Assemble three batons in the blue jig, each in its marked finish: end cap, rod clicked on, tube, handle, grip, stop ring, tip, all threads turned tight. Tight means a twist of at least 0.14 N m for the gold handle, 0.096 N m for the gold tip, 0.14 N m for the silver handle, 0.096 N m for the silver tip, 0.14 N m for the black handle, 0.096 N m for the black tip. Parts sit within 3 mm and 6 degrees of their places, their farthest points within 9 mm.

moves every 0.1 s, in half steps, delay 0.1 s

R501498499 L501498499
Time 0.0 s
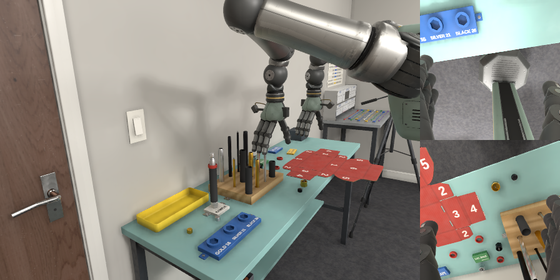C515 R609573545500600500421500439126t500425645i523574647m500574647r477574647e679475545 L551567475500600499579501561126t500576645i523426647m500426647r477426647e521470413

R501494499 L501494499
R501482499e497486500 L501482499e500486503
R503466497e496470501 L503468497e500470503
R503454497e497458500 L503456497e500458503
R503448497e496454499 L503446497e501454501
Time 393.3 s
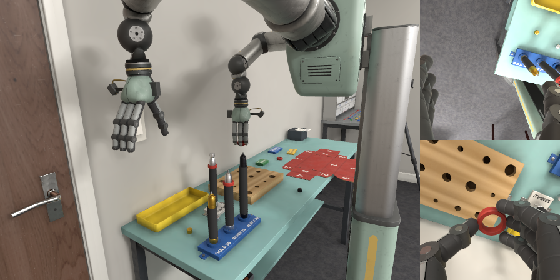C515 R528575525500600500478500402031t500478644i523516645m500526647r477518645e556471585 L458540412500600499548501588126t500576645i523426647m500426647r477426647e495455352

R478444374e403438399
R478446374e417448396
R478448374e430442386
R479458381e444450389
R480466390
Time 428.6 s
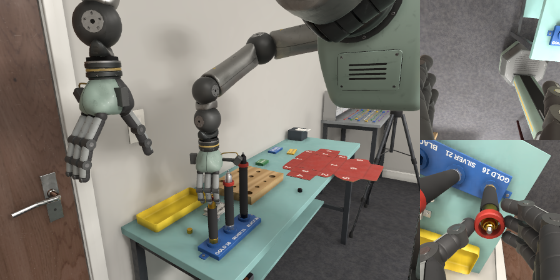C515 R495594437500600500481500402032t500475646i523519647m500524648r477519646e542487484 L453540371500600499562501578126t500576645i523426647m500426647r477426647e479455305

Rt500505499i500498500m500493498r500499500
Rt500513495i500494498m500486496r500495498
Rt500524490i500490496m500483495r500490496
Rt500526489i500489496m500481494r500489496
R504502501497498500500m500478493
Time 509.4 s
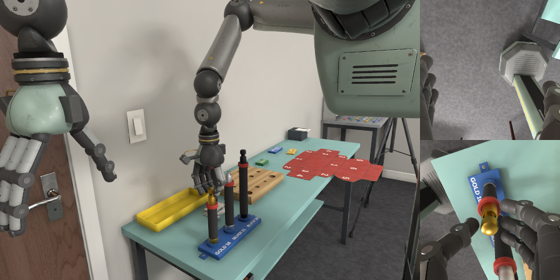C515 R496590438500600500436500577021t500480645i523518647m500518647r477518647e525462480 L447540335500600499548501587126t500576645i523426647m500426647r477426647e484455275

Rt500505500i500495500m500495500r500495500
R503498500500504500500t500505498i500497499m500496499r500497499
R503498500500522500500t500511495i500495498m500493497r500495498
R503500500500546500500t500516492i500493496m500489495r500493496
R501500501500576500500t500515493r500495497
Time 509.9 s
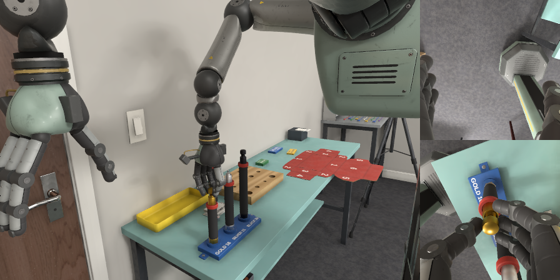C515 R496590437500600500445500584014t500485644i523511646m500517647r477511646e525463481 L447540335500600499548501587126t500576645i523426647m500426647r477426647e484455275

R501498501499602501500t500514494i500495498m500486495r500495498
R501498501499614501500t500512495m500484495
R501498501500616500500r500498500
R501498501500616500500m500483494
R501498501501618501500
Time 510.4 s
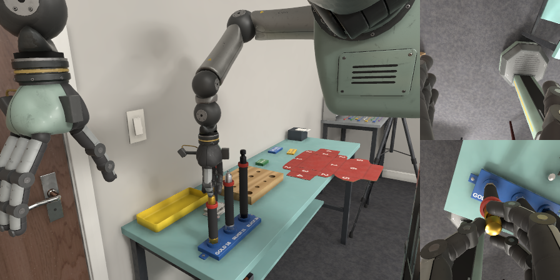C515 R496590438500600500540500592013t500487644i523505643m500519647r477505643e529473488 L447540336500600499549501587126t500576645i523426647m500426647r477426647e484455275

R503498503500616500500
R503498503500616500500
R503498503501616501500
R503498503501616501500e507528507
R503498503499616501500
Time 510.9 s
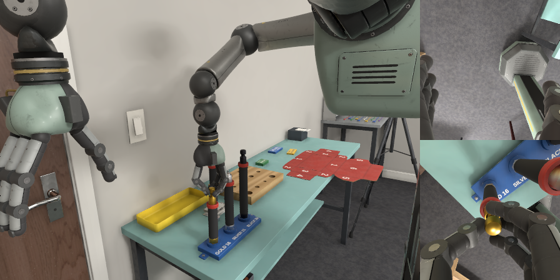C515 R495590438500600500600500495013t500487644i523505643m500518647r477505643e531482492 L447540336500600499548501587126t500576645i523426647m500426647r477426647e484455275

R503500503500616503500
R503500503501618501500
R504498501500616500500e506526503
R506498503500616500500e500506500
R506498503501618501500e499502499
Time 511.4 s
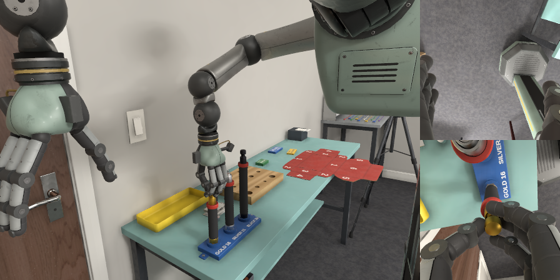C515 R495590438500600500552500414013t500487644i523505643m500518647r477505643e534488494 L447540335500600499548501587126t500576645i523426647m500426647r477426647e484456275

R506498500501618501500e500500500
R506498500499616501500e500498500
R504498501501618501500e501504501
R504498501501616501500m500482493e497500497
R504498499500616500500e499498499
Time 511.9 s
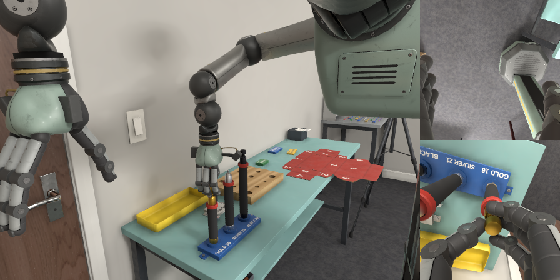C515 R496590438500600500438500421013t500487644i523505643m500518647r477505643e534488494 L447540336500600499548501587126t500576645i523426647m500426647r477426647e484456275

R504498499500618500500e496494496
R504498499500618500500
R504498499501612501500e503516500
R504500501500588500500
R503498500500562500500
